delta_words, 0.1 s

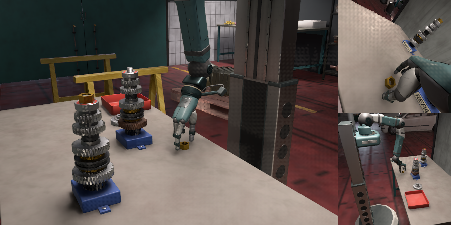R 41 399 926, 0 100 0, -58 0 -81, 41, tips 16 9 124, 15 85 125, 6 44 68. Base. Camera 1201, 0 31 95, 100 2 0

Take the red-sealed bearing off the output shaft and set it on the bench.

R up 18 tipaway 0 open 7t500495500i500504500m500499505 B500500500
